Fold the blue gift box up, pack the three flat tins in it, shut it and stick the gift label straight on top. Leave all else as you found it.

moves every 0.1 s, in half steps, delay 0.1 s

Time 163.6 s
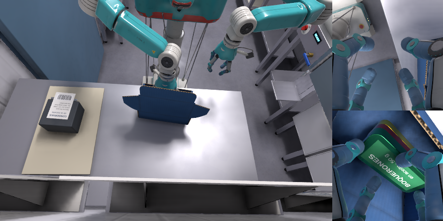C563 R511661354498597478599500488085t500461623i529500623m500559623r472500622e452584397 L563641377493599492534495406047t500530623i530500623m500470623r470500623e638584403

R476428525t500505499i492500497m500490502r508500498 L471464457494538498500
R465426526500498500500t500503500i502500500m500498500r498500501 L474466457494538498500
R458432519502492501500t500504501m500492499 L475468455495540496500
R454438514503484503500t500504500m500493498 L475472452494540495500
R450444510503476503500t500505500m500491499 L476476454493540496500
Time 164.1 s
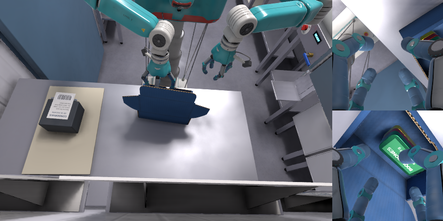C563 R501645358498598478600501494071t500466623i529500623m500550624r471500623e440572401 L557634366493599490502490400047t500530623i530500623m500469623r470500623e628581399

R447446507503470503500m500489500r498500500e449468523 L478478455494540498500
R445452506503466505500m500488500 L479480453494538498500
R446456504503464505500m500488500 L480484452493538496500
R449464501502464504500t500502499i497500499m500492499r503500499 L483488449493540496500
R454470498503466503500t500514495i480500493m500482495r520500493 L483490449494540495500
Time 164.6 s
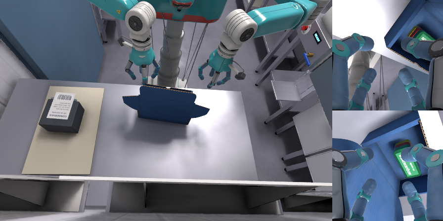C563 R486632359502598480596504528051t500470622i529500622m500534623r471500623e426566407 L551630351492599488462486409047t500530623i530500623m500469623r470500623e618580395

R461478490503470503500t500500501i501500500m500497500r499500500 L483492449494540495500
R467482477500470503500m500499501 L484494447493540496500
R474486457500470503500t500492502 L487496444493538496500
R478490439502472504500 L488496443494538495500
R483492428500472503500t500499500i502500501e531516479 L488496443494540495500
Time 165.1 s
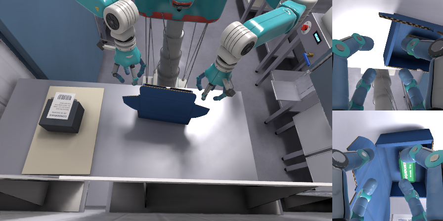C563 R478629348504599483585506553048t500469623i530500623m500531623r470500623e424568408 L547629335492599487431485429047t500530623i530500623m500469623r470500623e606581393

R485492425500474503500e537518479 L490496447493538496500
R492494451500484500500e526514485 L496496468494524498500
R499498486500494500500e510506495
Re502496501
hold
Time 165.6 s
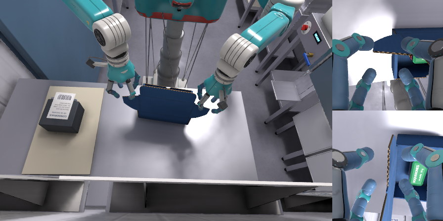C563 R477629339505599484579506561048t500469623i531500623m500531623r469500623e429570405 L546629330491598485421484440047t500530623i530500623m500469623r470500623e598581392

hold
R502520501t500505500i496500500m500496500r504500500 L503522503502498501500t500497500i496500500m500505500r504500500
R503540503500502500500i495500500m500495500 L506542505502496501500t500496500i495500500m500506500
R503544503500504500500t500505500i495500500m500495500r504500500 L506544505503494500500t500496500i495500500r505500500
R502532501500504500500t500505500i495500500m500495500r504500500 L506532505t500496500i495500500m500506500r505500500
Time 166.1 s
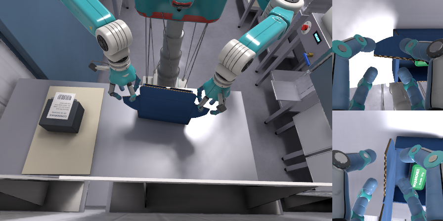C563 R477636339505599484580506560040t500474623i527500623m500527623r473500623e429573404 L548636330491599486423485438039t500527623i527500623m500474623r473500623e600585392

R502518504501506498500t500505500i495500500m500495500r504500500 L502518507502496501500t500496500i495500500m500506500r505500500
R502504504501506498500t500505500i495500500m500495500r504500500 L502506507502494501500t500496500i495500500m500506500r505500500
R500498506501504498500t500505500i495500500m500495500r504500500 Lt500496500i495500500m500506500r505500500
R500498506501504498500t500505500i494500500m500495500r504500500 L502498504500496500500t500496500i495500499m500506499r505500500
R500496506501506498500t500505500i494500500m500495500r504500500 L500496506502494501500t500496501i495500500m500506500r505500500
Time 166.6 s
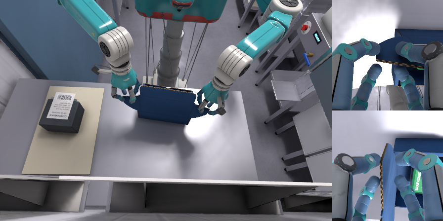C563 R478638340505599485582504557026t500481623i520500623m500520623r478500623e429575404 L548639331491599487426485435026t500521623i520500623m500482623r480500623e601586392

R501496508501510498500t500505500i494500500m500495500r504500500 L501496508503490500500t500496500i495500500m500506500r505500500
R503496515501520498500t500506500i494500500m500495500r504500500 L500498516502480501500t500495500i495500500m500505500r505500500
R505498522500532497500t500506500i494500500m500494500r505500500 L498498524502468504500t500495500i494500500m500506500r505500500
R510500532500550494500t500506499i494500499m500494499r505500500 L498500533502450507500t500495500i499500500m500506500r505500500
R515502539499564492500t500500499i494500499m500494499r505500500 L496502541502438507500t500495500m500506500r505500500
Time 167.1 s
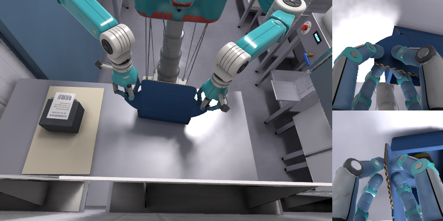C563 R479639344504599484594501534012t500488624i512500624m500514624r484500623e427573405 L548639335492599487445484418011t500514623i515500624m500490624r487500623e605586392

R519504540496570489500i494500499m500499499r505500500e494478508 L493502542499430510500t500495500m500506499r501500500
R521504537493574489500i495500500r505500500e496478507 L489504541495428512500t500495500i500500499m500506499r499500500
R527506533488576490500i495500500m500501500r505500500e502482504 L485508540491424513500t500495500
R531508532482578487500t500502499i499500500r505500500 L479510540487422515500t500496498i490500496m500506497r507500497
R532510527479578485500i500500499r505500500 L473510535485422521500t500489493i478500489m500518488r520500489
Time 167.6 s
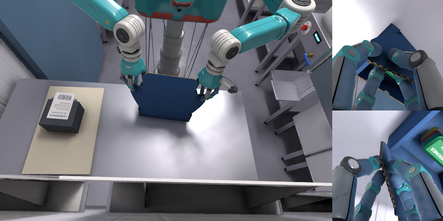C563 R485641354500596471591489461015t500484624i507500624m500513623r490500624e426568406 L544642346494596472518474405001t500509624i516500623m500495624r490500623e612586393

R533512523479578482500t500506497i492500496m500494497r506500496 L471512531485422524500t500481486i469500480m500527477r528500480
R534514521477574481500t500514493i481500488m500482490r519500488 L471514528484426525500t500479484i470500479m500529474r528500478
R533516520474566481500t500520488i471500478m500473481r529500477 L471518528481434526500t500480485i473500481r526500479
R524520521470544485500t500520487i470500475m500474480r531500474 L481522526478454520500t500481486i475500483m500528476
R516524519468524494500t500518488i471500476m500476481 L491526523473476514500
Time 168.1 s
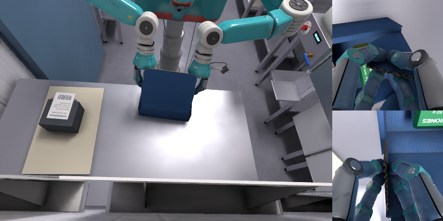C563 R492645359493587451555462425003t500490622i505500623m500506620r491500623e431570404 L539646352495587451570468436000t500508622i511500622m500495623r493500621e612590393

R512528520467512498500t500517489 L495530522467488508500i477500484r525500480
R507530519465504501500r529500476e522528487 L497532519465496507500
R507530516465500504500e526530485 L499532517466500506500
R504530514466498506500e526536485 L500532516469502503500m499529475
R504528511471496507500 L500530513473504501500
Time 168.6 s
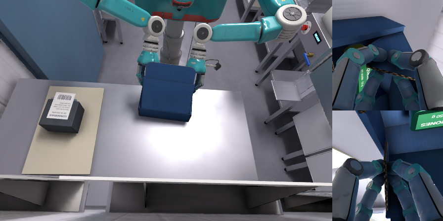C563 R493652363489569428553443437003t500490622i505500623m500506620r491500623e437577401 L539652356492569428574455449000t500508622i511500621m500495623r493500621e613598394

R504524508476494506500 L501528508476504501500
R503522505478494507500 L502524507479504498500i478500485m499529475e492522501
R502520504482496509500 L502522504483504496500m499529475e487504497
R503510503490496505500 L500514503490504497500m499529474e487496497
Lm498529474e494494498
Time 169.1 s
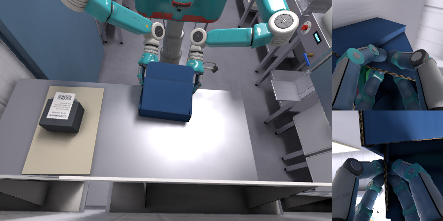C563 R492657364489554417558435450003t500490622i505500623m500506620r491500623e441584399 L539657358490554416572446457000t500508622i511500621m500495623r493500621e612602394

Rt500516490i471501476r530501476 Lt499481486i478499486m498530474
Ri471501476r530501476 Lt499481486m498530474
Ri471501476r530501476 Lt499485490i483500490m498524482r520500486
Ri471501476r530501476 L497502503500498500500t500495497i494500497m499509495r507500496e491496498
Ri471502476r530502476 L495500509t500501500i501500500m500499500r499500500e484494497
Ri471502476r530502476 L494498516498498499500t500502500i502500500m500498500r498500500e484496497
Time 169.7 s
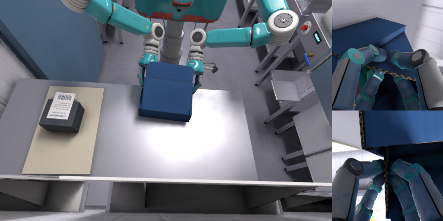C563 R492657364490554417558435451003t500490622i505500623m500506620r491500623e441584399 L539657359491553416573446458002t500510622i512500622m500494623r492500622e610601394

Ri471502476r530502476 L495494525500498497500t500502500i503500500m500497500r497500500
Ri471502476r530502476 L497484531503500497500t500503499i504500499m500497499r497500499
Ri471502476r530502476 L501476535503502497500t500512499i514500500m500482499r487500501
Rt500515490i471502476r530502476 L517470533502504494500t500522499i525500500m500475500r479500502
Ri471502476r530502476 L538468530503506490500t500530498i530500501m500470501r472500502
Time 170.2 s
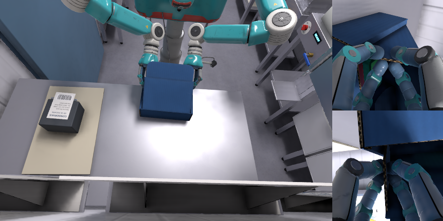C563 R493657364490554417558435451003t500490622i505500623m500506620r491500623e441584399 L539654366491555417572445457021t500519623i520500622m500485622r485500622e610599394

Ri471502476r530502475 L569470527504512483500t500529499i529500500m500470500r470500501e558452509
Ri471502476r531502474 L586468523504516480500t500525500i528500500m500471500r465500499e579438518
Ri471502476m500476480r531502474 L562454513507510485500t500519501i525500500m500472500r461500496
Rt500515491i471502476r530502475 L526438504514504493500t500513501i515500500m500481500r474500497
Ri471502476m500477482r530502475 L501418496524500497500t500508500r491500499e518420516
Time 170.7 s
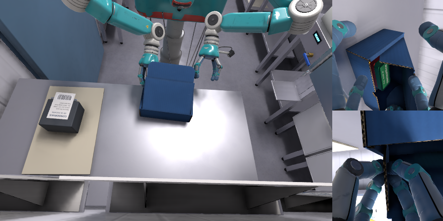C563 R493657364490554417558435451003t500490622i505500622m500507620r491500623e441584399 L555642371491562422559440446108t500560623i563500623m500439624r433500622e625584397

Ri471502476m500477481r531502474 L494406495531498497500t500504500i501500500r503500501e513410519
Ri471502476r531502474 L490420497533496499500e507428516
Ri471502476r531502474 L490446497533496499500
Ri471503476m500476481r530502474 L482472493530498499500
Ri471503476r530503475 L472488490530498499500
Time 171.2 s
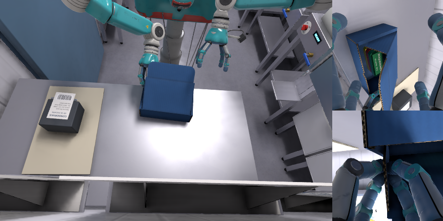C563 R493657364490554417559436451004t500490622i505500622m500507620r491500622e441584399 L553626370494580440560455434115t500564623i565500623m500436624r435500623e626568401

Ri471503476r530503475 L458498485530496499500
Rt500514491i471503476m500476480r530503475 L447498482527496499500
Ri471503476r530503475 L437500478525498498500
Ri471503476r530503474 L429500476525498498500
Ri471503476r530503475 L418502473527498499500
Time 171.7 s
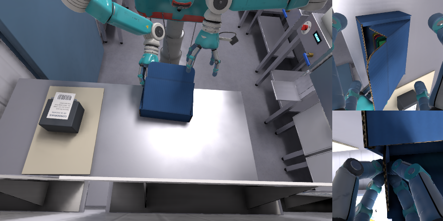C563 R493657364490554417559436451004t500490622i505500622m500507620r491500622e441584399 L537626365497594465562475425115t500565623i565500623m500436624r435500623e610570395

Ri471503476r530503475 L411504469525498498500
Ri471503477r530503475 L405508467524496497500
Rt500514492i471503477r530503475 L405508467523496498500
Ri471503476m500475479r530503475 L437504478516498500500
Ri471503476r531503474 L477500491
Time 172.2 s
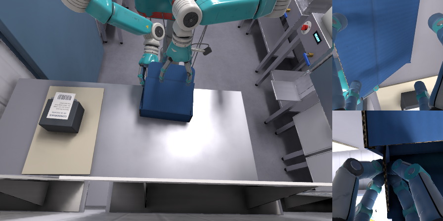C563 R493657364490554417559436451004t500490622i505500623m500507620r491500622e441584399 L515629358499599486563490423115t500565623i565500623m500436624r435500623e581576394

Ri471503477r531503474
Ri471503477r530503475
Ri471503477r530503475
Ri471503477r530503475
Ri471503476m500475478r531503474 Lt500503501r499500502
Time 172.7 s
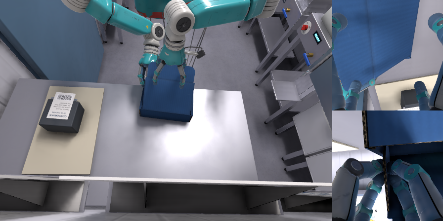C563 R493657364490555417559436451004t500490622i505500623m500507620r491500622e441584399 L514629357499599487563491423116t500565623i565500623m500436624r435500623e581576394

Rt500513492i471503476r530503475 Lt500510498r491500498
Ri471503476r530503475 L499498502t500518493r482500493
Ri471503476r530503475 Lt500522488r482500492
Ri471503476r530503475 Lt500519489r483500491
Ri471503476r530503475 Lt500513491r486500492
Ri471504476r530503474 Lt500510492r489500493
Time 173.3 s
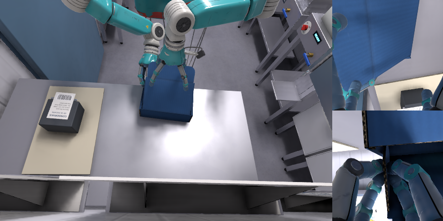C563 R493657364490555417559436451004t500490622i505500623m500507620r491500622e441584399 L514629357499599487563491423126t500590612i565500623m500436624r415500615e581576394

Ri471504476m500474477r530503474 Lr491500494
Ri471504476r530503474 Lr493500495
Ri472504476r530504475 Lr495500496
Ri472504477r530504475
Ri472504477r530504475
Rt500512493i472504477r530504475
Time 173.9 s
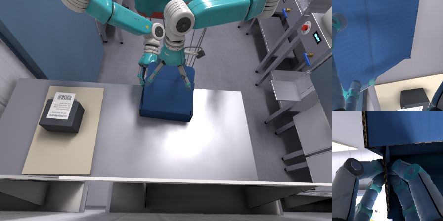C563 R493657364490555417559436451004t500490622i505500623m500507620r491500622e441584399 L514629357499599487563491423126t500597606i565500623m500436624r402500606e581576394

Rt500511494i475502481m500477481r527502480
Rt500505498i489502493m500489493r512502493 L503504505
R499498502t500499500i501500500m500501500r499500500 L505510512
R500496506t500498500i502500500m500502500r498500500 L507514514
R502492513500498500500t500497500i503500500m500503500r497500500 L508512512
R505486522500496500500t500496500i503500500m500503500r497500500 L505508510
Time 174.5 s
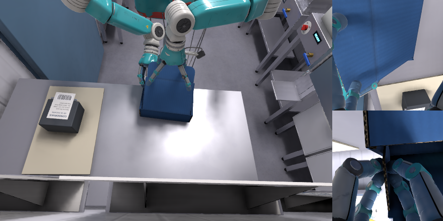C563 R493656365490555417559436451008t500487623i507500623m500509621r489500623e441584399 L515632359499599487563490423126t500597606i565500623m500436624r402500606e584577394

R502480528t500489500i516500500m500512501r488500500 L502502507
R496474539500498503500t500478499i524500499m500525501r481500500e502482501
R488472545502496504500t500474500i529500500m500538500r475500500e497474503
R460472550502492510500t500474500i530500500m500546497r472500500 Li501500500
R427472549503488515500t500475500i529500500m500551492r471500500 Li501500499m500498499
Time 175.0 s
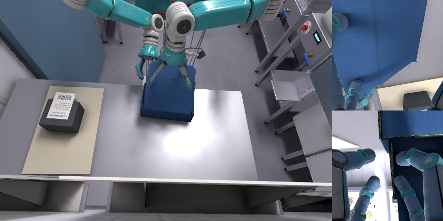C563 R491652374492556417563438452056t500463623i531500623m500532622r469500623e439579400 L516632360498599487563491423126t500597606i564500623m500436623r402500606e584577394

R412470533504484520500t500476500i529500500m500552486r470500500 Lm500498499
R415472507509482521500t500478501i528500500m500548482r472500500e421436546 Lm500498499
R425472481513480522500i520500499m500526491r480500499e425424557 L502504504m500497499
R430470459516480521500t500493500i511500499m500498505e427424567 L502504507i500500501m500497500
R434470442519476521500t500495499m500484511e434436572 L501508508
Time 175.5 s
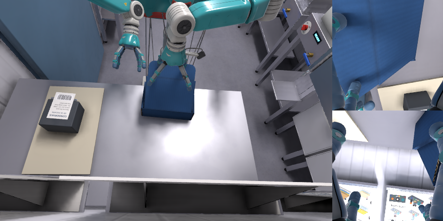C563 R468645375494561421582458461126t500430624i572500623m500591611r428500623e418562413 L516633361498599487563491423126t500597606i565500623m500435622r402500606e584577394

R439472433523474522500t500497499m500482512e436460569 L499510510m500499502
R451474427524472521500e453480552 L501512511i499500500
R464478428521470518500m500494503e478486529 L501514511m500500501
R483484433519468518500e505486504 L502516513m500501500
R498490441519468518500e519492487 L501518514m500500498
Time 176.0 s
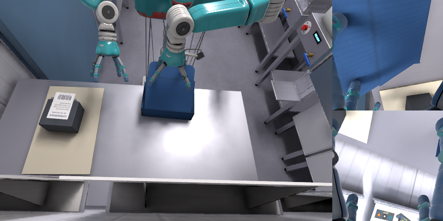C563 R457640358500574433595479477126t500427623i573500623m500574623r428500623e409555424 L516637363498599487563491423126t500597606i564500623m500434624r402500606e585579393

R511496447517468517500e525502477 L502516513m500496497
R518500447515468516500e532504469 L501512511m500495496
R527504450515468516500e545502462 L502506507m500497497
R534506450515466513500e553504459 Lm500499498
R543508450514466512500 Lm500502501
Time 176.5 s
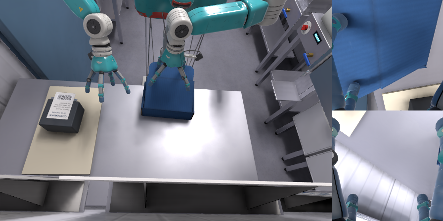C563 R463641341507585448600497507126t500427623i573500623m500573623r428500623e420555415 L516640365498599487563491423126t500597606i564500623m500432620r402500606e586580393

R550512451514466512500 Li501500500m500503502
R559516453514464512500 Li503500500
R567520455512464510500 Lm500503503
R580524455512464508500 L500498503i503500500m500505503
R590526456512462508500 Lm500506504
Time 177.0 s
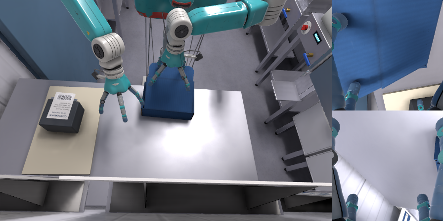C563 R477646329512591461593503536126t500427623i573500623m500573623r428500623e435569403 L516640365499599487563491423126t500597606i565500623m500434623r402500606e586580393

R589528460510466506500 Li499500500m500506503
R588526464507470504500e601566473 Lm500505502
R577524471506474502500 Li498500500m500503499
R548512483 Lm500495497
R515502494500496500500 Lm500494496
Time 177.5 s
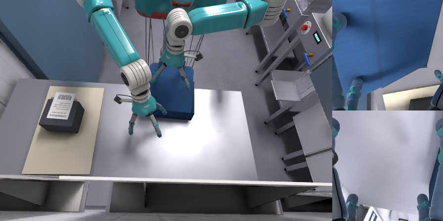C563 R501654320518595474580501561126t500427623i573500623m500573623r428500623e458586397 L517641365498599487563491423126t500597606i565500623m500440625r402500606e586581393

Lm500494496
Lm500493495
Lm500497499
Lm500500502
R512512505499498502500 L502498504500498500500m500503503
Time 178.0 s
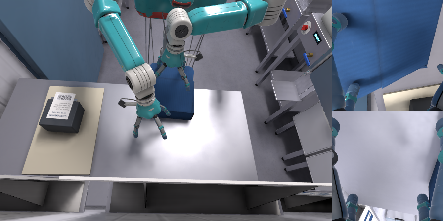C563 R501654320518595474579501561126t500427623i573500623m500573623r428500623e459586397 L516641365499599487563491423126t500597606i565500623m500432621r402500606e586580393

R538538508499496502500 L504498508500494500500i499500499
R552554513500496500500 L505502512503494500500m500506502
R545548512500496500500 L506506515503496500500m500507502
R525536514 L503522518503498500500i501500500m500507502
R513528516 L501548524i502500501
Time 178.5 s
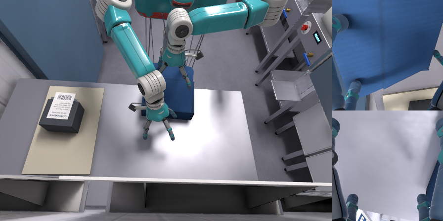C563 R510664322519595475577502563126t500427623i573500623m500573623r428500623e467595397 L517642367499599488566492425126t500597606i563500623m500438624r402500606e587582393

R504520514 L501564524504500498500m500501500
R499510510 L501564517508500499500i502500501m500496499
R498502509 L502558510508500499500m500490497
L499552507m500486496
L499546504i499500499m500487495
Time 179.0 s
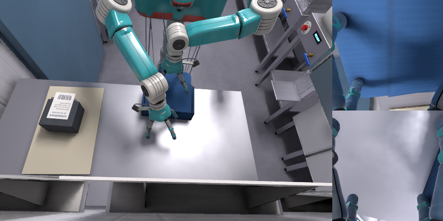C563 R511669324519595474577502563126t500427623i572500623m500573623r428500623e465595397 L517660372500600494566496425126t500597606i566500624m500433623r402500606e586591393

L500536500494500500500i498500499m500499499
L501528493487500502500i498500499m500505502
L502524488482500503500i494500501m500507503
L502518491480500502500t500501499i489500502m500506502r501500501
L502512501483500501500t500502499i487500503m500510503r503500502
